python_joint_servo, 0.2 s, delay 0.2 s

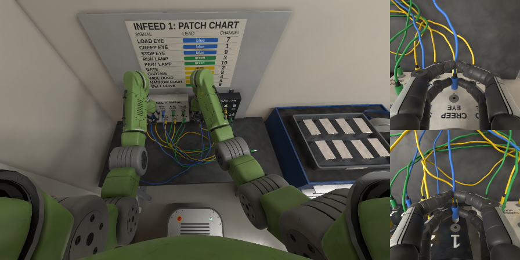R joints -19 27 29 55 123 144 49, 589 -29 165, 0 0 -100, -4 100 0, 0, tips 19 -8 143, 18 5 142, -18 11 144, -18 -11 144. L joints 4 10 53 47 125 142 33, 577 231 165, 0 0 -100, -4 100 0, 0, tips 19 6 143, 18 -5 143, -18 -11 145, -18 11 145. Torso joints 832. Base. Head 0 57. Camera 105 1 805, 54 0 -84, 0 -100 0
right.servo_j([-0.323, 0.466, 0.506, 0.964, 2.144, 2.511, 0.862])
right.gripper.move(0.000)
right.move_thumb(0.019, -0.008, 0.143)
right.move_index(0.018, 0.005, 0.142)
right.move_middle(-0.018, 0.011, 0.144)
right.move_ring(-0.018, -0.011, 0.144)
left.servo_j([0.065, 0.170, 0.930, 0.818, 2.175, 2.473, 0.582])
left.gripper.move(0.000)
left.move_thumb(0.019, 0.006, 0.143)
left.move_index(0.018, -0.005, 0.143)
left.move_middle(-0.018, -0.011, 0.145)
left.move_ring(-0.018, 0.011, 0.145)
torso.move(0.832)
base.move(0.000, 0.000, 0.000)
head.move(0.000, 1.000)

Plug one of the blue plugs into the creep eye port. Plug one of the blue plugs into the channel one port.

right.servo_j([-0.322, 0.492, 0.486, 0.951, 2.153, 2.499, 0.887])
right.move_thumb(0.018, 0.013, 0.130)
right.move_index(0.018, -0.025, 0.121)
right.move_middle(-0.018, -0.025, 0.120)
right.move_ring(-0.018, 0.025, 0.120)
left.servo_j([0.067, 0.195, 0.919, 0.801, 2.178, 2.469, 0.574])
left.move_thumb(0.018, -0.015, 0.130)
left.move_index(0.018, 0.025, 0.121)
left.move_middle(-0.018, 0.027, 0.120)
left.move_ring(-0.018, -0.027, 0.120)
